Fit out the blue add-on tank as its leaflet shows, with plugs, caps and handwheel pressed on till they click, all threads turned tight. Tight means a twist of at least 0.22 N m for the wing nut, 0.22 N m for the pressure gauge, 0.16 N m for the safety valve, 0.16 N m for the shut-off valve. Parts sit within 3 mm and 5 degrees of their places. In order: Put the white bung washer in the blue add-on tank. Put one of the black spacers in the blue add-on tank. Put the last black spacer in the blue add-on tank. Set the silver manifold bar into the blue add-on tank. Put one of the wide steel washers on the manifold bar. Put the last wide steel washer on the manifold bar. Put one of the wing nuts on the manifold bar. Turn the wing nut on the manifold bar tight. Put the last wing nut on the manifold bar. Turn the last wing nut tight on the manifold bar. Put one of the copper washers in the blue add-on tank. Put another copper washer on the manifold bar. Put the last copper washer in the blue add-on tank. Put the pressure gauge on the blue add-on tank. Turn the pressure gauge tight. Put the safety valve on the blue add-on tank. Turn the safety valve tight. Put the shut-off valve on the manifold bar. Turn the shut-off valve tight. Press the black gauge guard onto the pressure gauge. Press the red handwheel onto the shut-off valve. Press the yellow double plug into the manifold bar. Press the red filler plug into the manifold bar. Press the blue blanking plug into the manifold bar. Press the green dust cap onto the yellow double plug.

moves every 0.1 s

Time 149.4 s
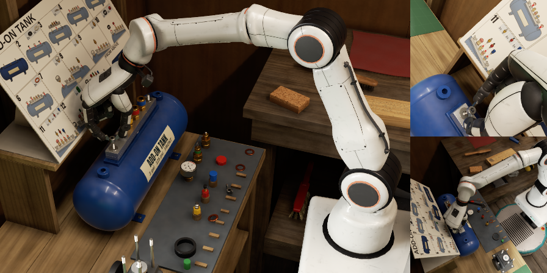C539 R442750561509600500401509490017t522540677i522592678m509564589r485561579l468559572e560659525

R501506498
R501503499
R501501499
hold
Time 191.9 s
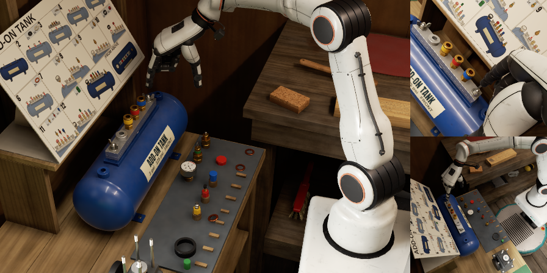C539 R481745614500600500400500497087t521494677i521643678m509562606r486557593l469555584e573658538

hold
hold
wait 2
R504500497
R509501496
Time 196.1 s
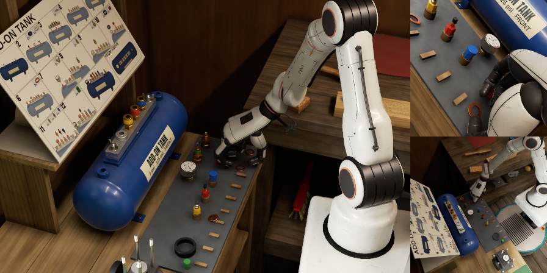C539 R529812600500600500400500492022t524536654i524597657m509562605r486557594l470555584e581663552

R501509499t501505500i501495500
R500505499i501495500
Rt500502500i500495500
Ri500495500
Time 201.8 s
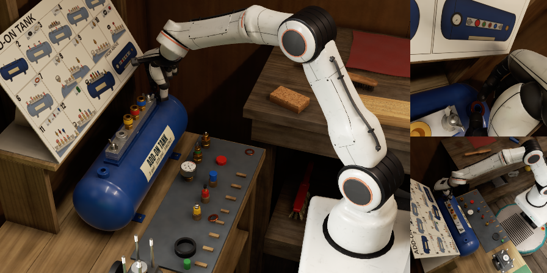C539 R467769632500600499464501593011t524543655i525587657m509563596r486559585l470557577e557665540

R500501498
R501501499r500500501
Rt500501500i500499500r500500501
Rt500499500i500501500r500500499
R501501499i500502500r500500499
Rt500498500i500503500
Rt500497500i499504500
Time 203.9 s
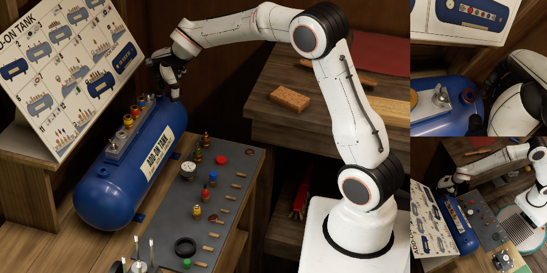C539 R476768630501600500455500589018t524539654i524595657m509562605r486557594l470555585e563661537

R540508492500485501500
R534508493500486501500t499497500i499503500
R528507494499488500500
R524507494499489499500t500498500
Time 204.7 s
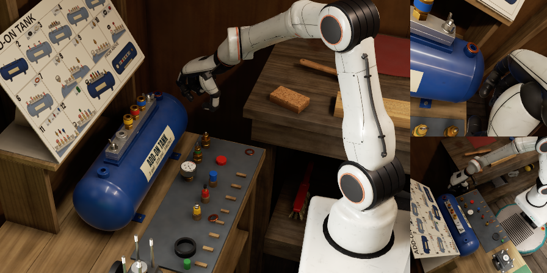C539 R499775626500600500426500567022t524536655i524598657m509562605r486557594l470555584e577655534

R520507495500489500500
R521508496500488500500
R523509495499487500500
R524511495499486500500
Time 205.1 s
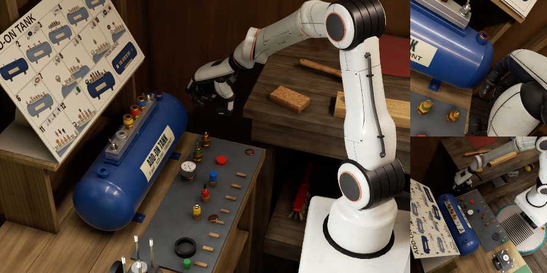C539 R508778624500600500414500552022t524536655i524598657m509562605r486557594l470555584e580655535

R528513494500484500500
R531516493500482500500
R536520493499479500500
R538525492499478500500
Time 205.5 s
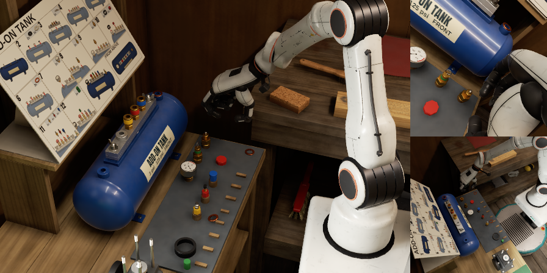C539 R522786622500600501403499525022t524536655i524598657m509562605r486557594l470555584e583657540

R540531491499478499500
R538535491499479499500
R528533494498484499500
R519529496498489499500
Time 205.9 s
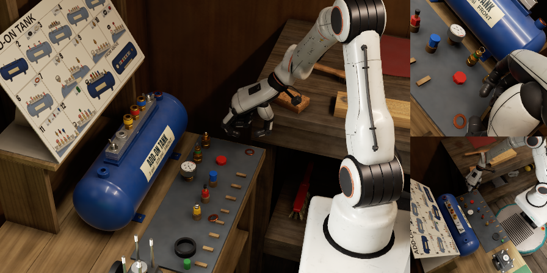C539 R536800619499600500400499497022t524536655i524598657m509562605r486557594l470555584e586662552

R510522497499493499500
R504514498500496499500
R502507498500498499500
hold
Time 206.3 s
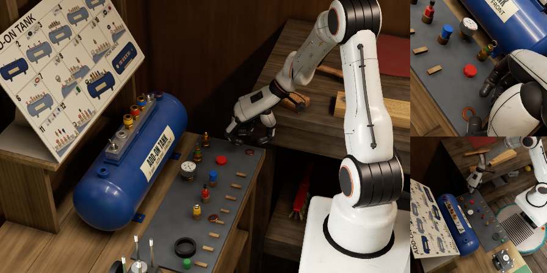C539 R537806618500600500400500492022t524536655i524598657m509562605r486557594l470555584e585666557

hold
hold
R501507500
R501515501
R501517500
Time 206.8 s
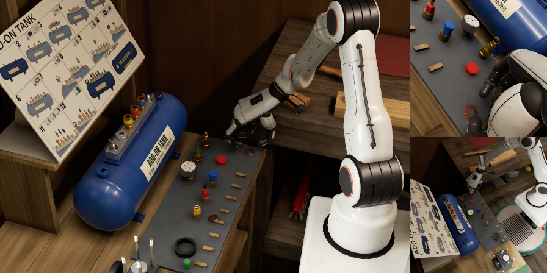C539 R537809619500600500400500492022t524536655i524598657m509562605r486557594l470555584e585667559

R500512499t500504500i500497500
R500510499t501507500i501495500
R501510499i501495500
Rt500503500i500495500
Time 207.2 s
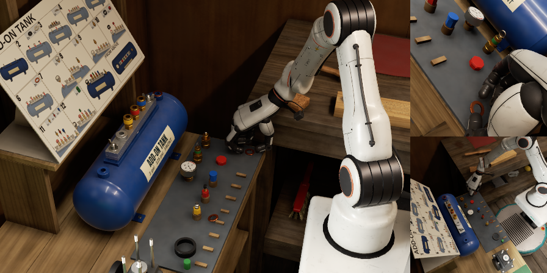C539 R537815619500600499400500492014t525542655i524594656m509562605r486557594l470555584e584670563

R501501499i501495500
hold
Rt500502500i501495500
Rt500503500i500495500
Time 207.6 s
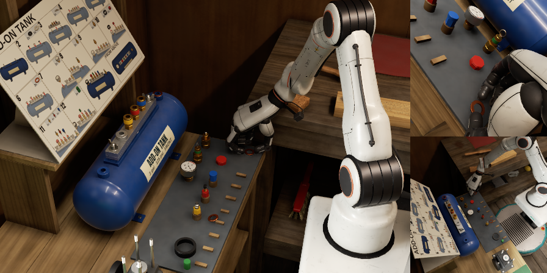C539 R537815619500600500400500492011t524543655i525590656m509562605r486557594l470555584e584670563

Rt500503500
Rt500499500i499500500
Rt500501499i500498499m500500499r500500498l500501499
Rt501502498i501497499m500499495r500500496l501500496
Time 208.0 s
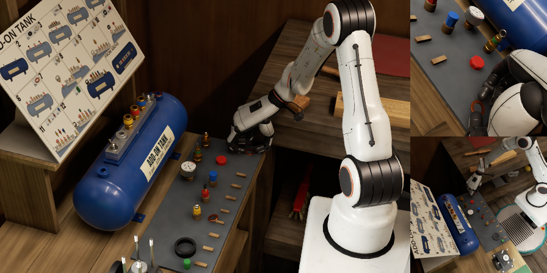C539 R537815619500600500400500492010t524544655i525588656m509562605r486557594l470555584e584670563

Rt501503499i501496499r500500496l501501496
R501499498m500500495r500500496l501501496
R501496498t500503499m500500495r500500496l501501496
R501492499t500504499r500501496
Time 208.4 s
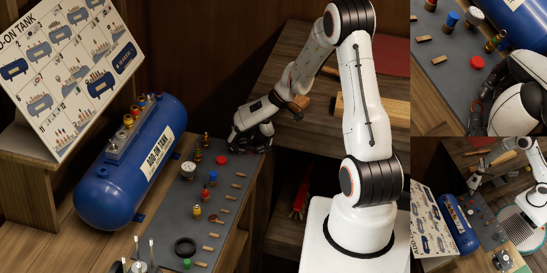C539 R537814619500600500400500492010t525543655i525588656m509561598r486557588l470557579e584670562

R501487499i500497499m500500496r500501496l500501497
R500484498t500502499i500498499m500501497
R499479498500499500500m500502499r499502499
R497474497m500501501l500500501
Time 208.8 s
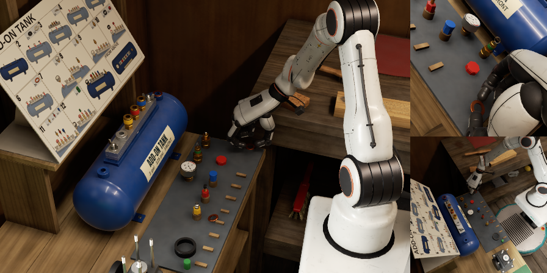C539 R537808618500600500400500492010t524543655i525588656m509562594r486558585l470558576e585666558

R492465495500499500500r500501501
R486458492500498500500
R478452488t500503499i500497499
R471451484499498500500r500500499
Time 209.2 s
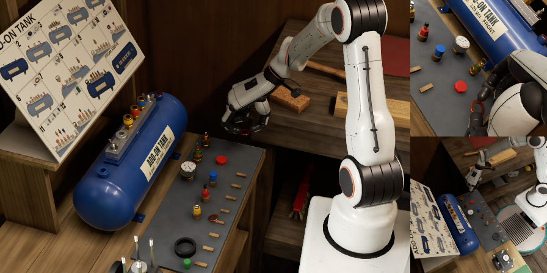C539 R531790615500600501401500490010t524543655i525588656m509562596r486559585l469558577e585659547

R466455481499497500500t500504499m500500499l501500499
R462458480499497500500i501496499m500500498r499501498l501500498
R460462479499497500500m500501497r499501497
R458464477499497500500l500501498
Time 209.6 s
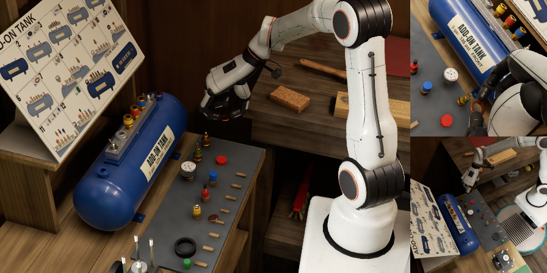C539 R514771607501600500401501485010t524544655i525588657m509563594r486560583l469558576e583655535

R456468476500497501500
R454470475500497501500
R454474475500497501500i500497499m500500501r500500501l501500501
R452475475499497501500t501503499m500499501l501499501
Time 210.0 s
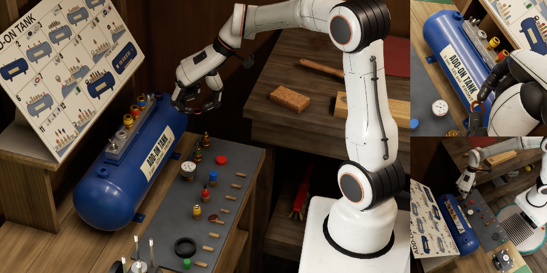C539 R494758597501600501402501481011t524544655i525588657m509563593r485560582l469559575e580653529

R450478474499497501500m500499502l501499502
R452482474500497501500r500499501
R450485472500497502500t500503499i501497498
R449488472500498502500i501496498
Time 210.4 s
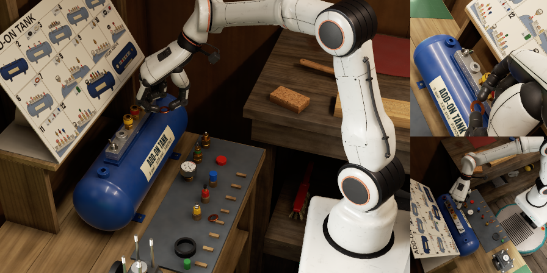C539 R472750585502600500403502476010t525543655i525588657m509562594r486559584l469557576e573655529

R449494473500498502500t500505498m500500499r500501499l500500499
R453501475500498502500m500501498r500501498l500501499
R463509480l501501498
R473515485500499502500m500501498r500501498l501501499
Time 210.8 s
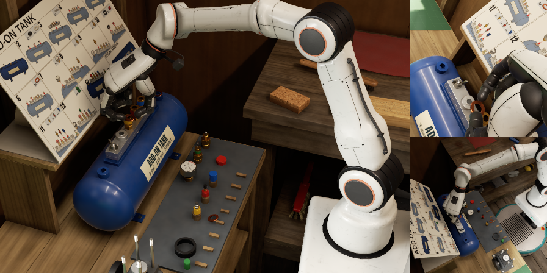C539 R451750575502600500404502474011t524543655i525588657m509563593r486560583l469558575e563659530

R485516492i501495498
R495514496
R500508499
R501503499t500504498i500496498
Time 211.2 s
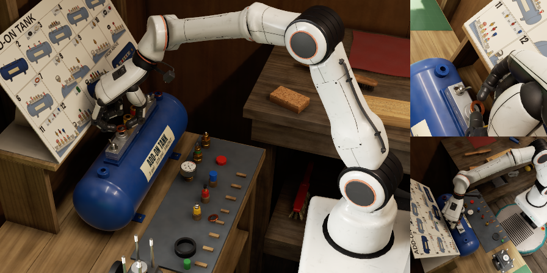C539 R447756572501600500404501473011t524543655i525587657m509564592r486560582l469559574e559661531

Rt500503499i500497499m500499502r500499501l500499501
Rm500499503r500499502l501499502
Rm500499503r500499503
Rt501503499m500500503l501499502
